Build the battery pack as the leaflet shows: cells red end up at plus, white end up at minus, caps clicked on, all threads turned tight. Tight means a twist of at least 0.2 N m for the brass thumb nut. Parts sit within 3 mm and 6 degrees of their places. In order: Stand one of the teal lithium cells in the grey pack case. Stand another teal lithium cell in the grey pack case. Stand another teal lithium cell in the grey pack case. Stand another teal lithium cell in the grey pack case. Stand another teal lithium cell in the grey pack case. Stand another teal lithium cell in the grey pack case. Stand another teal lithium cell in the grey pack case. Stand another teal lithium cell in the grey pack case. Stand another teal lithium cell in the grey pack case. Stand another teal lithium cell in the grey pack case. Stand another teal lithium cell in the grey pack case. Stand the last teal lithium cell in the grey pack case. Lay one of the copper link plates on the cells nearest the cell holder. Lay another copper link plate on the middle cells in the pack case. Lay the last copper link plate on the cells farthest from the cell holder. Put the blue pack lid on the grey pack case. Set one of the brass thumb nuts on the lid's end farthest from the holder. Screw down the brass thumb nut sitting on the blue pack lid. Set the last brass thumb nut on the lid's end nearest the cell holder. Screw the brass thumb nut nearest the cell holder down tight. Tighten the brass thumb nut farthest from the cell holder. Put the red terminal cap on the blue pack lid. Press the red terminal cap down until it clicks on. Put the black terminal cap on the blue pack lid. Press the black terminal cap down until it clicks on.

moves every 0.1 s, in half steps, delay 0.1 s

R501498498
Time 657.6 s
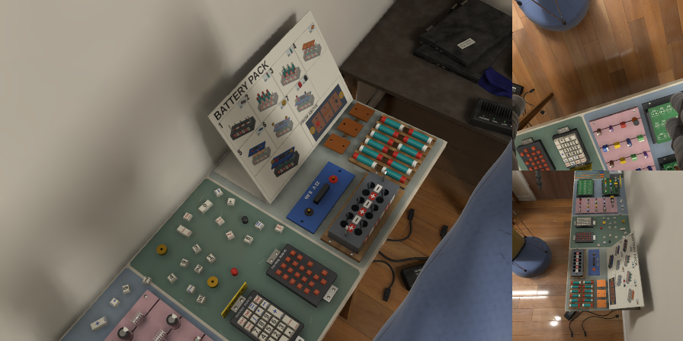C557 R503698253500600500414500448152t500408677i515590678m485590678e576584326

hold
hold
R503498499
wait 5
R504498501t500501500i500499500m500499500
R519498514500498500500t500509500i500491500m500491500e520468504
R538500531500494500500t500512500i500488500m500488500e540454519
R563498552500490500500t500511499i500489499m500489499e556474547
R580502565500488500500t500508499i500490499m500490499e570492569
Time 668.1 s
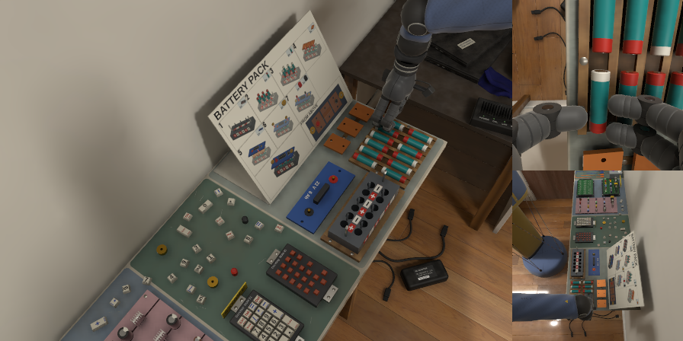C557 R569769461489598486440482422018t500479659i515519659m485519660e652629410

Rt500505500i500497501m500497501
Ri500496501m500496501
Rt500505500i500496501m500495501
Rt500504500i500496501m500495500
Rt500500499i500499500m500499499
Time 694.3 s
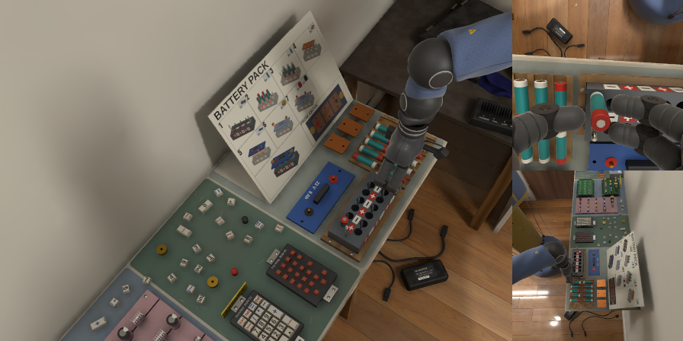C557 R562749403496600495441494419022t500477658i515522660m485522660e665624408

Rm500495500
Rt500504500i500495500m500495500
Rt500503500i500495500m500495500
Ri500495500m500495500
Rt500499500i500495500m500495500
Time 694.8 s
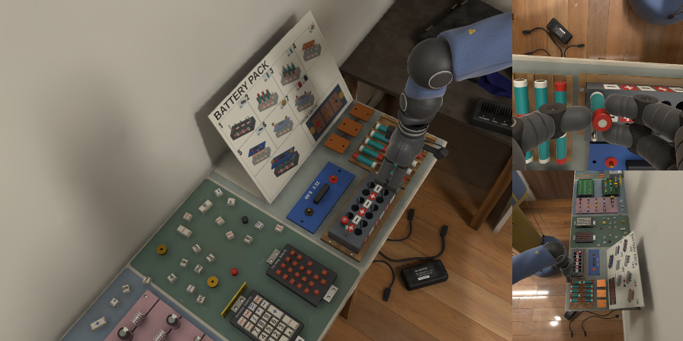C557 R562749403496600495441494419009t500483659i515515660m485514660e665624408

Rt500500499i500500499m500500499
Rt500502498i500499499m500499499
Rt500506497i500498498m500498498
Ri500497498m500497498
R499496497t500505498i500495498m500495498
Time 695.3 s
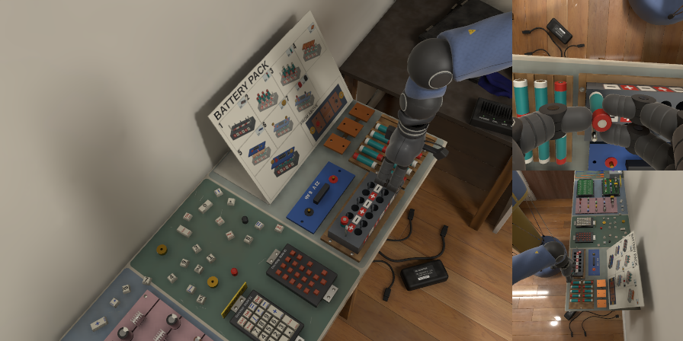C557 R562749403496600495441494419006t500485658i515514659m485513660e665624408

R499492497
R499476497
R499454497t500505498
R494442492501498498500e499464497
R490440486501492498500
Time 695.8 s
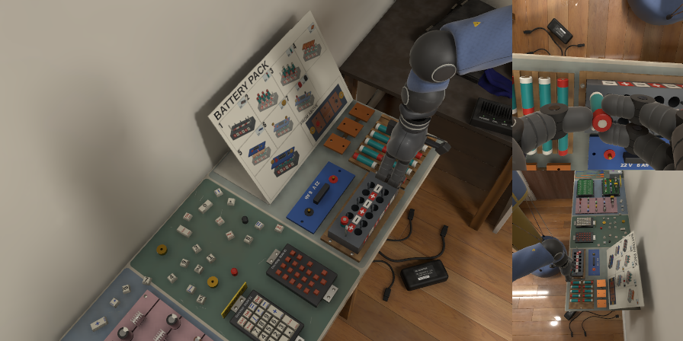C557 R562741403496600495442494419005t500485658i515513660m485512660e666618408

R478458476498482499500
R468480462498470499500
R456494452498460499500
R449498444498454499500
R446498439498452499500e433492506
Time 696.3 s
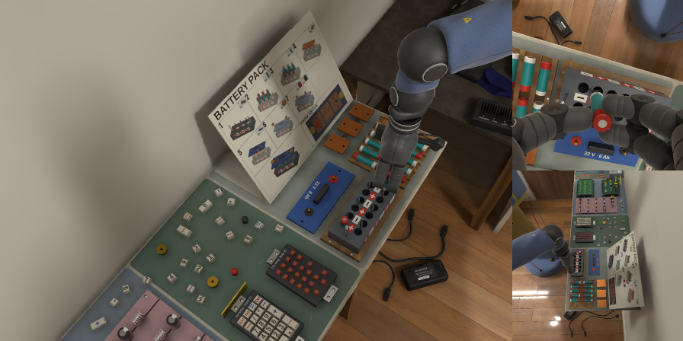C557 R552736393498600493469493405005t500485658i515513660m485512660e654614408

R447496437497452501500e428492502
R449496437497452501500e430494501
R453500443499454502500e435494498
R458504453499462502500e444504499
R468512462498472499500e454510500
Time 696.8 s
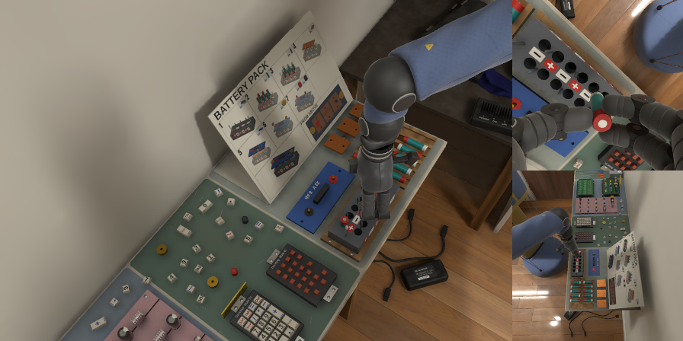C557 R539737377501600492512492401005t500485658i515513660m485512660e636612409

R480530477498482499500
R492546487500492500500
R499544496
R501532498
R499516497
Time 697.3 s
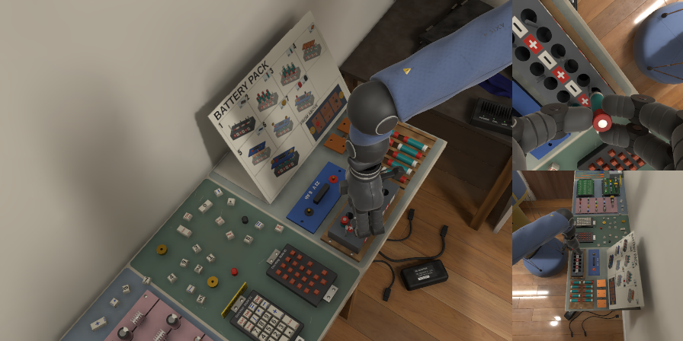C557 R537747374502600491520491402005t500485658i515513660m485512660e630619409

hold
hold
R499502497
R500506500
R500506500
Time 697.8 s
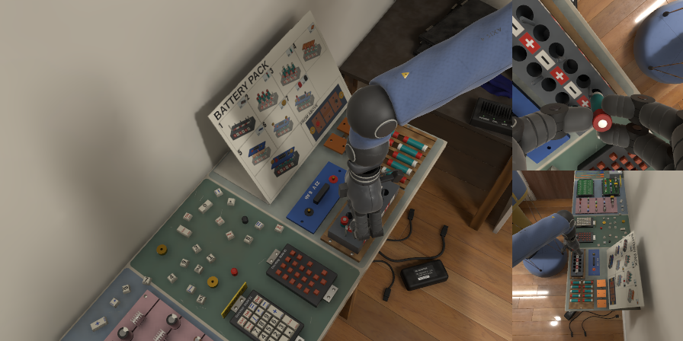C557 R537748374502600491520491402005t500485658i515513660m485512660e629619409

R501504498
R499504497
R499508497
R499518497
R501528498
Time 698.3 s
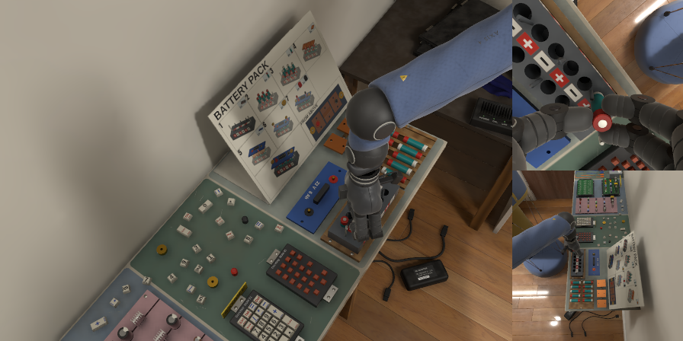C557 R537752375502600491520491402005t500485658i515513660m485512660e629622409

R501520498
hold
hold
hold
Rt500502499i500497499m500498499
Rt500499500i500499500m500499500
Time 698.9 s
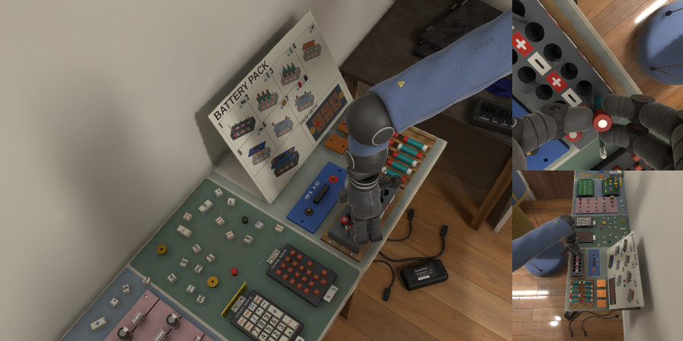C557 R537755375502600491520491402005t500485658i515513660m485512660e629624409

Rt500498500i500502500m500502500
Rt500497500i500503500m500503500
Rt500497500i500504500m500504500
Rt500495500i500506500m500507500
Rt500497500m500505500
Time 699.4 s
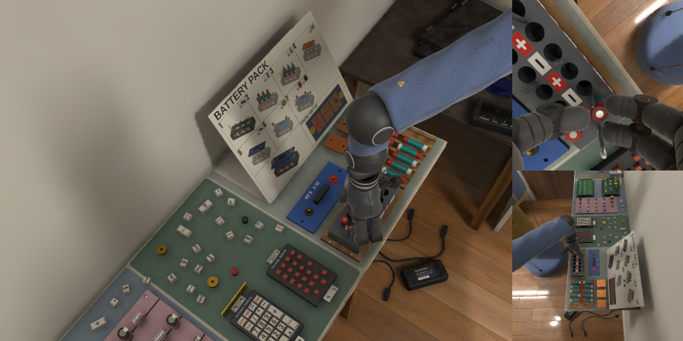C557 R537755375502600491520491402013t500481658i515516660m485516660e629624409

Ri500503500
hold
hold
R499484497e497488497
R498462499
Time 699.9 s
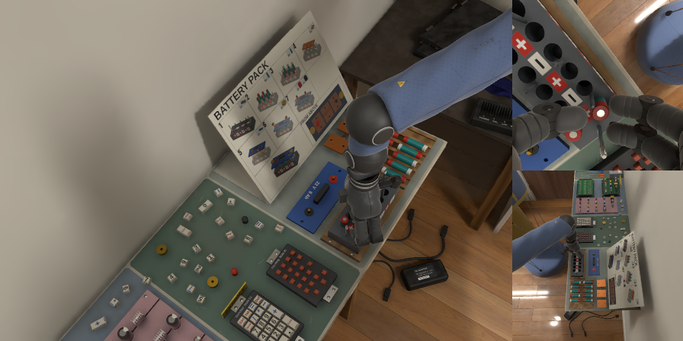C557 R537754375502600491520491402019t500478658i515520660m485520660e629623409

R505448512500504500500
R515450532498510499500
R526466557498518499500
R534482576498524499500
R538490590498528499500e565498502
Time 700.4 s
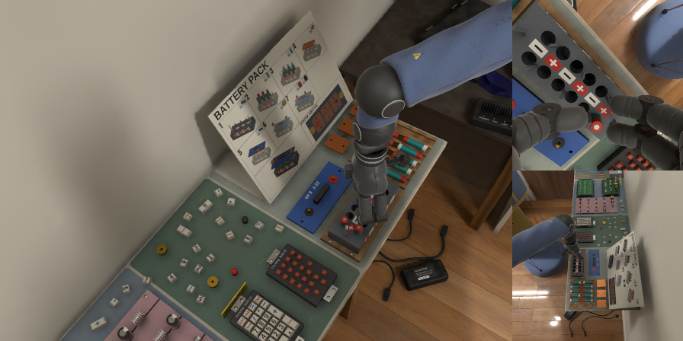C557 R541744384501600490510490401019t500478658i515520660m485520660e636617409

R539494594496530501500e559504500
R541494595497532501500e559506498
R543498594498532499500
R543496596500530500500
R541500595499530502500
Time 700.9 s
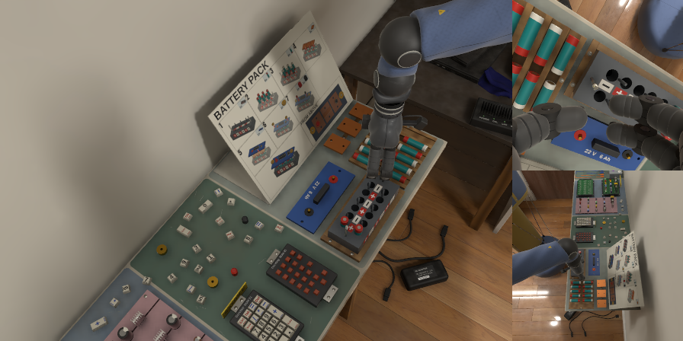C557 R554743414497599487478486403019t500478658i515520660m485520660e656618409

R541506595497530501500
R543512594498530499500e523518499
R540522593500530500500e519522500
R537536587499528502500e515528500
R535544574500524500500e508536502
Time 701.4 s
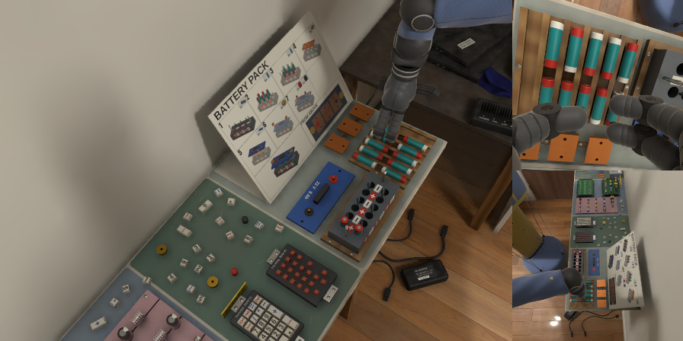C557 R565749440492599485452483414019t500478658i515520660m485520660e662624408

R529542562502520501500e503536503
R519538544502516501500
R511532525
R502522507502504501500
R498506499
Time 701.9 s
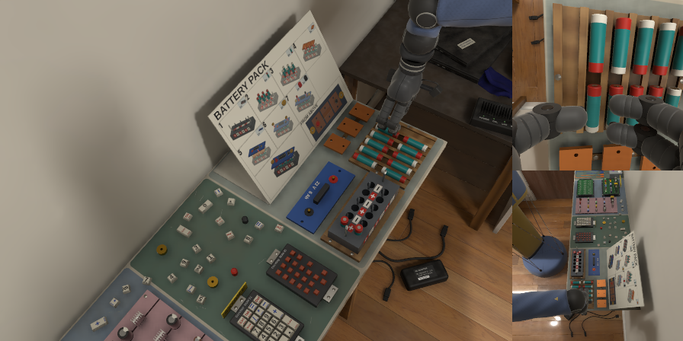C557 R570760451490598485441482421019t500478658i515520660m485520660e662631409

hold
hold
R499498497
R499510497
R497530495500498500500
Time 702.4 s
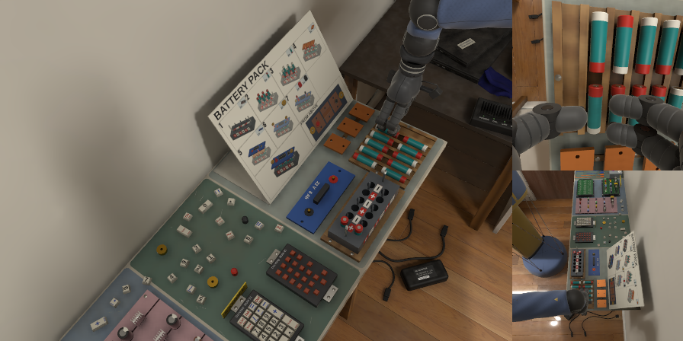C557 R570760452490598486441483421019t500478658i515520660m485520660e663631409

R498540493
R499536496
R499522497
hold
Rm500501501
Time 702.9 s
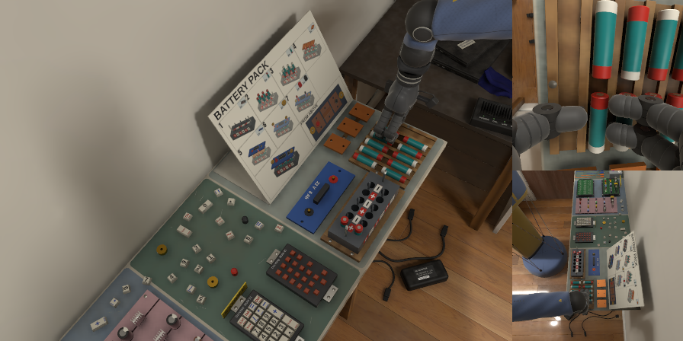C557 R569768451490598486442482421019t500478658i515519659m485519659e661636409

Ri500501501
hold
Rt500505500i500496501m500496501
hold
Rt500505500i500496501m500496501
Rt500503500i500496500m500501500
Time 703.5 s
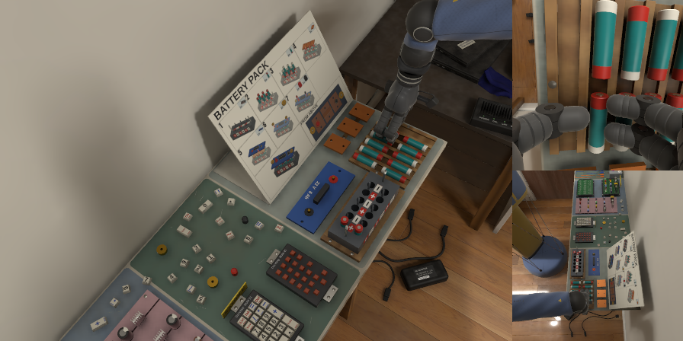C557 R569768451489598486442482421011t500482658i515516660m485516660e661637409

Rt500500499i500499500m500499500
Rt500502498i500498499m500497499
Rt500504497i500496498m500496498
Rt500505497
Rt500506497i500495498m500495498
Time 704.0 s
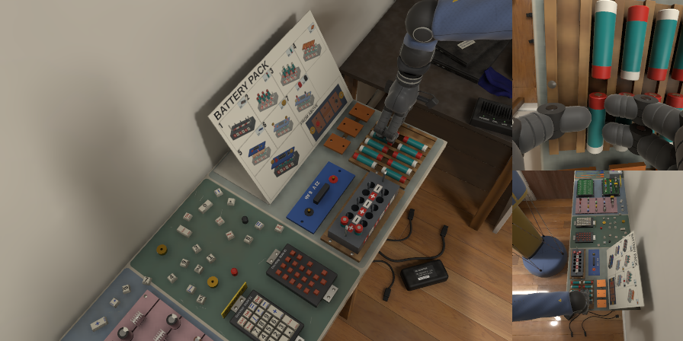C557 R569768451489598486442482421011t500482658i515516660m485516660e661637409

hold
R501498496
R501496496
R499480496
R499456496
R497442489492506498500e493476502
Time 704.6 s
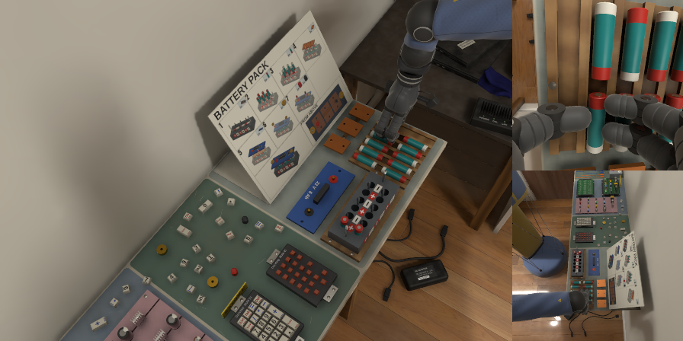C557 R569766451490598486442482420011t500482658i515515660m485515660e662634409

R497446478478516497500e478482503
R493458468465526497500e469504505
R491466462455534496500e456508507
R493476456447536494500e446508506
R492478453447538494500e448508506
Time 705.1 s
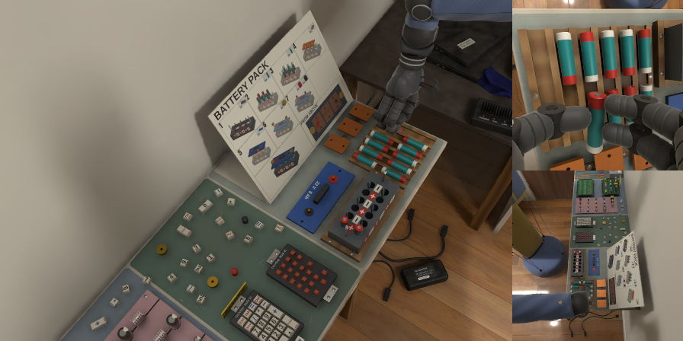C557 R568755444487593465428467439011t500482658i515515660m485515660e658632409

R494476452447538494500e456510505
R494474452447538496500e465516504
R495482450445540495500e477528501
R496486448445540495500e497538501
R496490446444540497500e524560497
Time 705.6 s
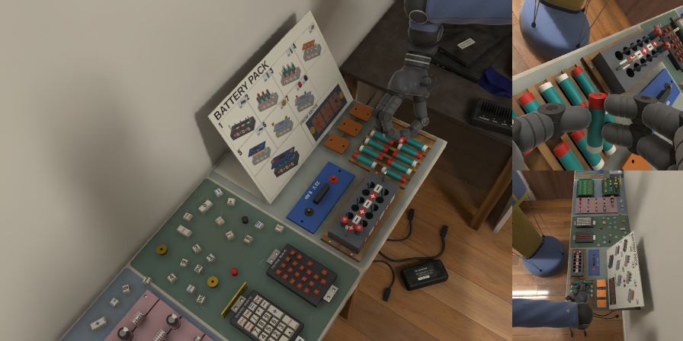C557 R566749431473568432412454489011t500482658i515515660m485515660e652635410

R497494444444540497500e549582491
R496496446449538496500e571588481
R497498451453534497500e579586475
R498498455456532499500e586590467
R496500459461530498500e589592459
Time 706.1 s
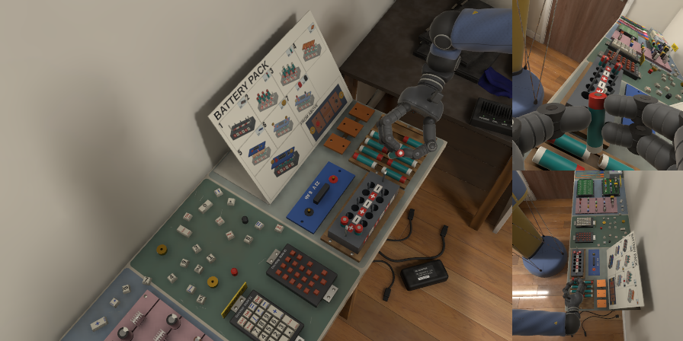C557 R565747418449534421415466540011t500482658i515515660m485515660e670654406

R497498463465526497500e582584455
R496498465469524498500e578582452
R496500467471524499500e577584445
R498500468471524499500e575580438
R498498468471524499500e573572437
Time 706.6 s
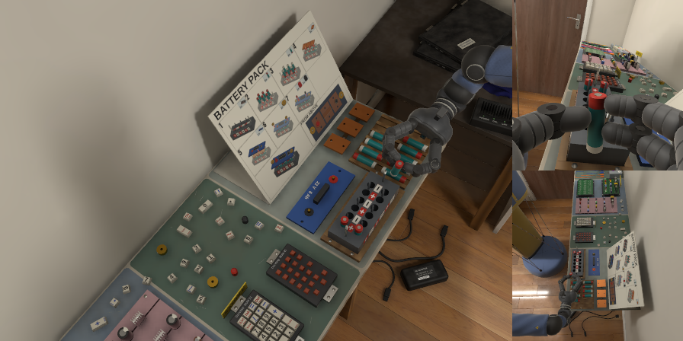C557 R564746409432512428427486567011t500482658i515515660m485515660e694676394

R496504473477520501500
R496508480483514501500
R495506488
R497502495
R499498497500502500500
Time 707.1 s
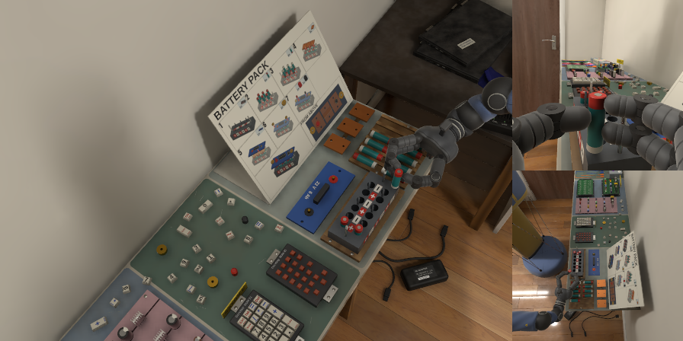C557 R563747404422500437437500578011t500482658i515515660m485515660e706690382

hold
hold
R497500497
R495504496
R495506496
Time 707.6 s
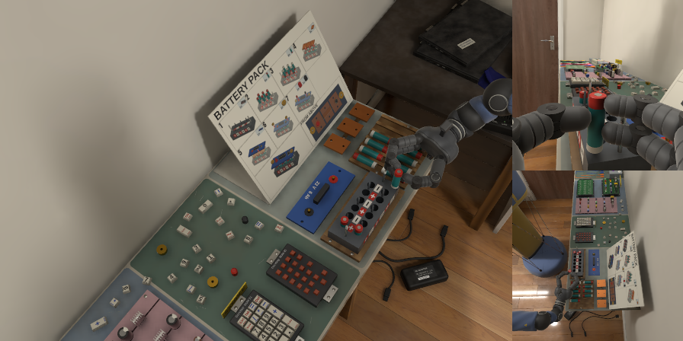C557 R562748404422500437437500578011t500482658i515515660m485515660e706691381

R497506497
hold
hold
hold
Rt500503499i500498499m500498500
Rt500501500i500499500m500499500
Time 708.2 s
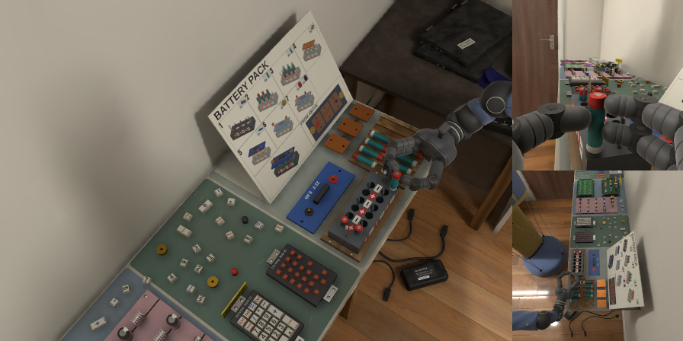C557 R562749403422500437437500578011t500482658i515515660m485515660e705691381

Rt500498500i500502500m500502500
Rt500497500i500503500m500503500
Rt500494500i500506500m500506500
Rm500505500
hold
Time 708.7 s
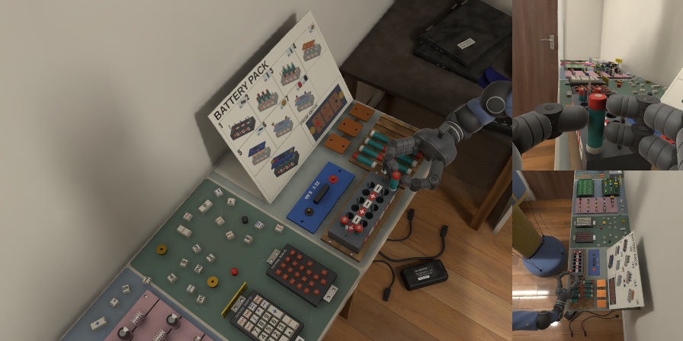C557 R562749403422500437437500578019t500478659i515519660m485519660e705691381

Ri500502500m500502500
hold
hold
R502496501504496499500
R506492506513490500500
R507488511521484500500
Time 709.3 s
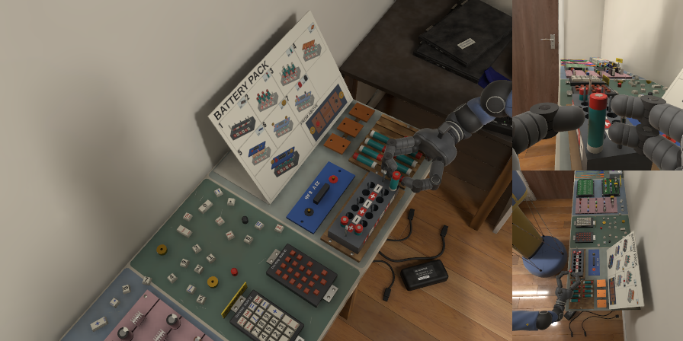C557 R563749404423502436436498577024t500476659i515522660m485522660e703688384

R503488509527480500500e446432556
R499488508532476500500e431432558
R498486508534472500500e418424558
R496484507538470500500e414420559
R496484505542466501500e412410552
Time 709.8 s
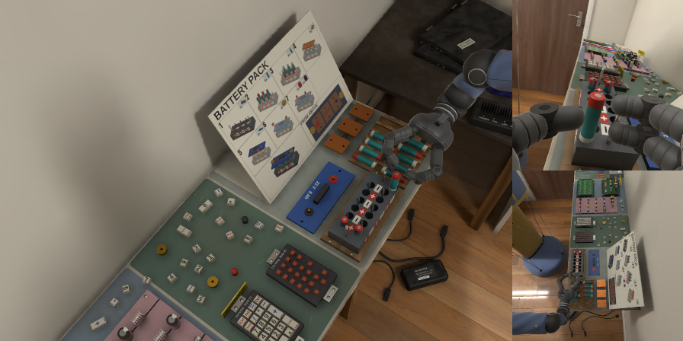C557 R564747407437520425422478559024t500476659i515522660m485522660e688670398

R495484503544464499500
R493482502546462500500
R492480499549462499500
R493480496555458499500
R492480493559454500500
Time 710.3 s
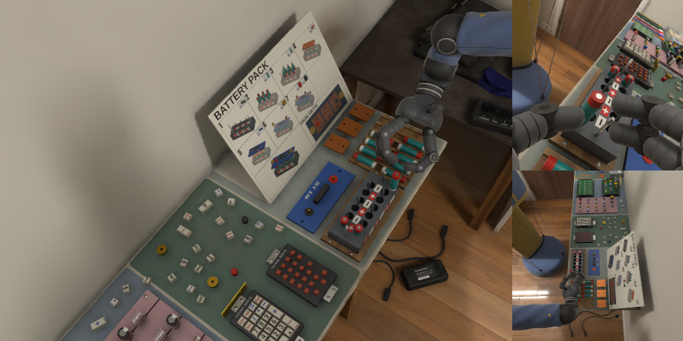C557 R563745408459548422411461523024t500476659i515522660m485522660e674649406

R491480489559454500500
R492484485559454500500
R493488483558454502500
R493492483560454502500
R495496482558456502500
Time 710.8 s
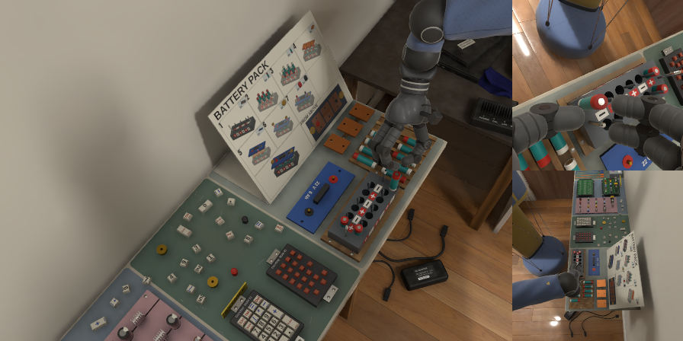C557 R562742406489587452417465456024t500476659i515522660m485522660e666622408

R498498480554458501500
R499502483546466500500
R498506487537472501500
R499512491525482502500
R500514494513492500500
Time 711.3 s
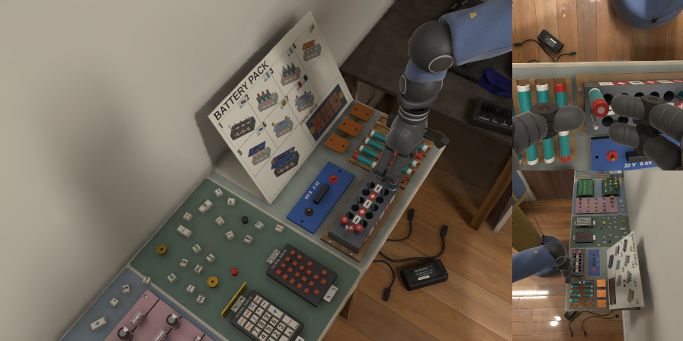C557 R562744403496600492439491421024t500476659i515522660m485522660e663614407

R499510496
hold
R499496497500500500500
R499496496
hold
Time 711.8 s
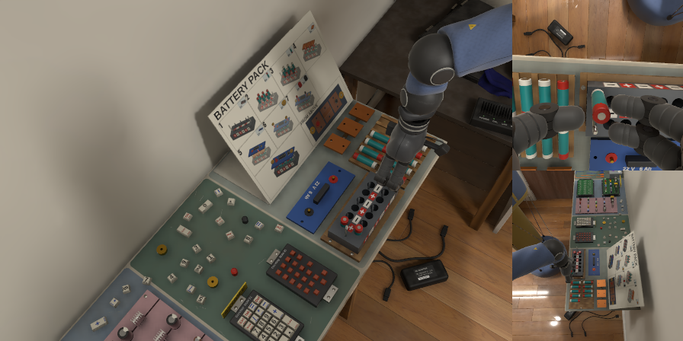C557 R562746403497600495441494420024t500476659i515522660m485522660e663615407

hold
R497510497
R497520495
hold
R499502496
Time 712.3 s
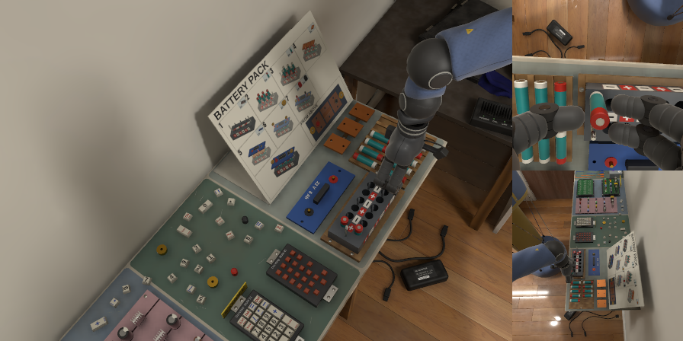C557 R562749403497600495441494420024t500476659i515522660m485522660e662617408

hold
hold
Rt500505500i500496500m500496500
Rt500506500i500495500m500495500
Ri500495500m500495500
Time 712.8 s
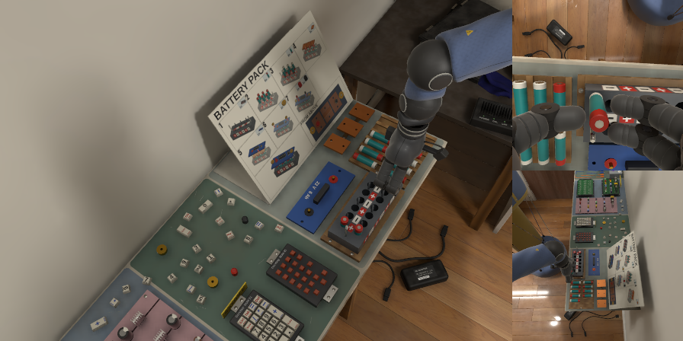C557 R562749403497600495441494420017t500480659i515519660m485519660e662617408

Rt500504500i500495500m500495500
Rt500503500i500495500m500495500
Rt500503500i500495500m500495500
Rt500499500i500495500m500498500
Ri500495500m500500499
